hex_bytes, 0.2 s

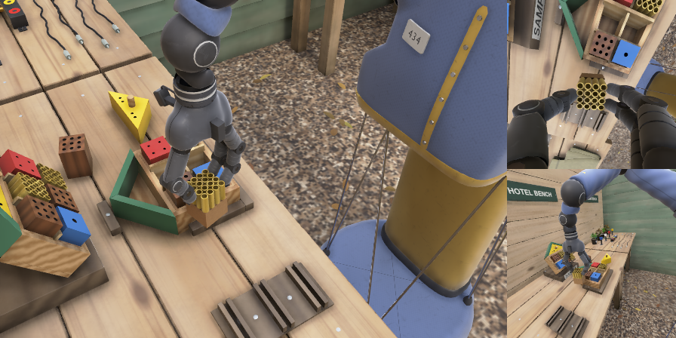R -78 620 569, 1 100 -1, 67 0 74, 46, tips 0 -35 176, 15 34 178, -15 33 178. Camera 797, 0 72 69, 100 -1 0

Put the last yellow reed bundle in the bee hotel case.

A7088C7DF8057F5961CB1800800800800800800800800800
